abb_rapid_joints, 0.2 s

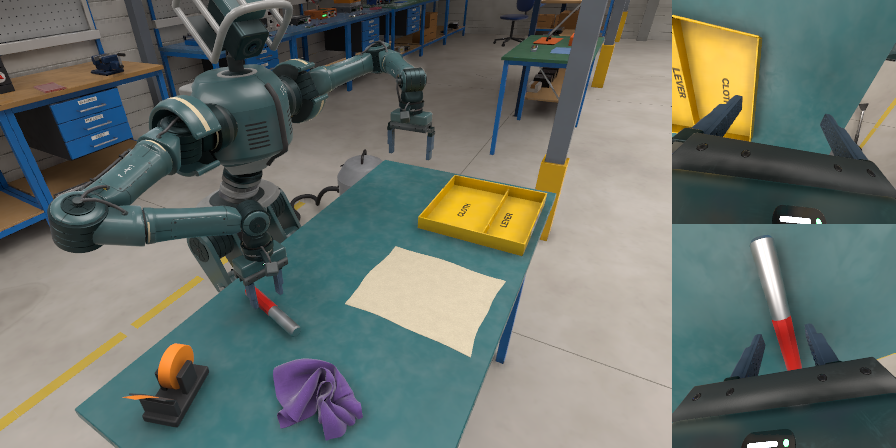R joints 73 76 -98 135 -111 76 -102, 294 -282 49, 1 0 -100, -28 -96 0, 57. L joints 115 70 -111 120 -82 88 -43, 382 301 200, 1 0 -100, -100 2 -1, 110. Torso joints 413. Base. Camera 846 -793 693, -48 70 -53, 84 54 -5
T_ROB_R: MoveAbsJ [72.6,76.4,-97.7,134.9,-111.1,75.8,-102.1], vmax, fine, tool0;
T_ROB_R: g_MoveTo 56.8;
T_ROB_L: MoveAbsJ [115.3,69.5,-111.2,119.9,-81.6,87.7,-42.7], vmax, fine, tool0;
T_ROB_L: g_MoveTo 110.0;
Set_torso [412.7];
Set_base [0.0,0.0,0.0];

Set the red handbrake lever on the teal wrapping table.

T_ROB_R: MoveAbsJ [70.2,75.8,-99.0,132.8,-113.8,73.2,-102.4], vmax, fine, tool0;
T_ROB_R: g_MoveTo 56.2;
Set_base [-0.1,0.0,0.0];
